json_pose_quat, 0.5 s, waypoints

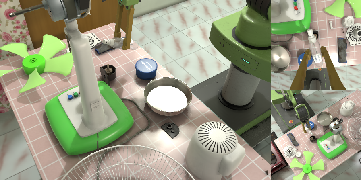R 669 -83 123, 17 1 -99, 11 -99 1, 33. Camera 1014 554 643, -37 -59 -72, -85 53 0
{"arm": {"position": [0.669, -0.083, 0.123], "rotation": [0.001, 0.995, 0.056, 0.084], "gripper": 0.033}}

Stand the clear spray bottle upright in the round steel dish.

{"arm": {"position": [0.653, -0.006, 0.136], "rotation": [-0.006, 0.964, 0.025, 0.264], "gripper": 0.000}}
